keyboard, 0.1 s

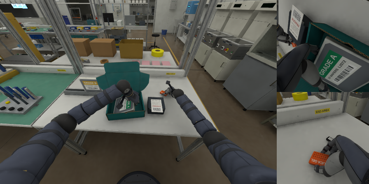R 241 580 619, -46 79 42, 65 -2 76, 25, tips 17 15 124, 15 65 125, 6 45 62, -10 43 56, -22 42 51. L -63 515 453, -38 78 49, -89 -46 4, 86, tips 1 14 120, 28 -91 126, 7 -82 123, -10 -43 56, -22 -42 51. Base. Camera 594, 0 68 73, 100 0 0

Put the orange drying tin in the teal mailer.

R> x15 L> d2 f8 k1 l2 z6 middle -1 -3 0
